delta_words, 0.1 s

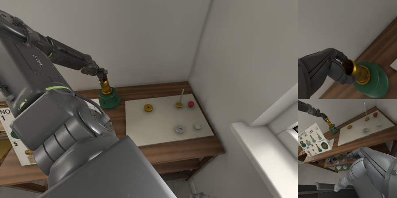R 136 487 -5, -89 42 -16, 2 39 92, 81, tips 13 -10 103, 18 89 104, 3 89 105, -11 90 102, -24 88 86. L -277 494 609, -1 100 0, 0 0 -100, 45, tips 14 -10 104, 17 -68 105, 3 -68 105, -11 -62 102, -23 -64 91. Base. Head 50 47. Camera 1502, 0 73 68, 100 0 0

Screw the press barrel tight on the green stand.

R right 0 L left 1 up 1 away 1 tipaway 0 close 15t498476496i500512499m501508498r500499500l500500500 E499500
